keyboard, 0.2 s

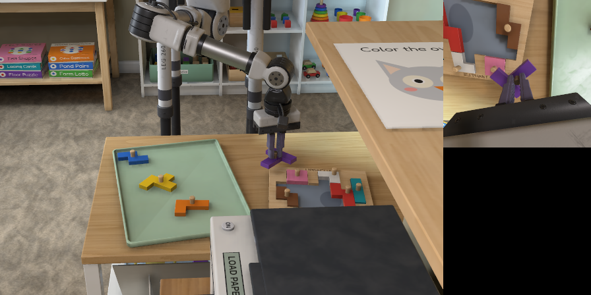R 147 808 1380, 1 100 0, -95 1 -30, 12. Base. Camera 903, 0 50 87, 100 -1 0

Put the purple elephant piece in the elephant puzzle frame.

> d30 s11 e15 x12
